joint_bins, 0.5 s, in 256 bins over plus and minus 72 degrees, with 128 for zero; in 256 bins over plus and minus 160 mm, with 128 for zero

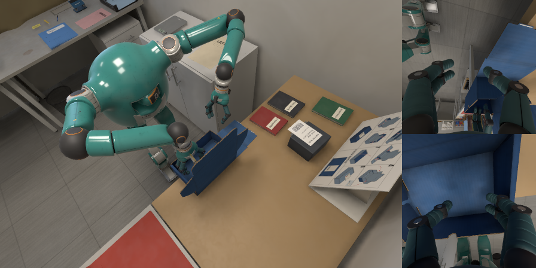R joints 136 49 -105 96 -71 68 -15, 530 -57 869, 6 1 -100, -11 -99 -2, 62, tips 0 -40 146, 12 39 147, -12 39 147. L joints 98 92 -71 130 -78 59 68, 421 189 851, 7 -37 -93, 99 16 2, 54, tips 0 36 145, 12 -35 147, -12 -35 147. Torso joints 370. Base. Camera 909 -209 1678, -48 28 -83, 67 73 -14

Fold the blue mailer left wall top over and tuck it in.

121 122 125 120 130 124 126 129 128 128 128 128 128 128 128 128 128 96 150 126 108 192 99 15 108 128 128 128 128 128 128 128 129 128 127 128 128 128
